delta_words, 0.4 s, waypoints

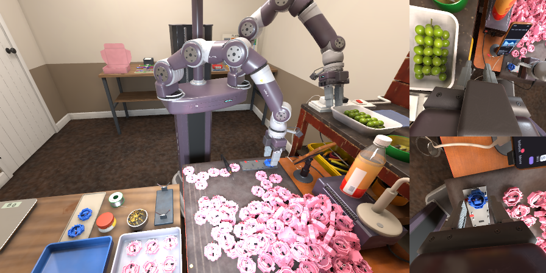R 294 519 628, 1 100 -1, 14 -1 -99, 55. L 523 287 692, 7 87 -50, -99 -1 -15, 30. Base. Camera 1303, 0 54 84, 100 0 0

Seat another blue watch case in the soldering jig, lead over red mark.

R left 60 up 46 near 23 ccw 2 open 7 L right 0 tipaway 0 B500500500
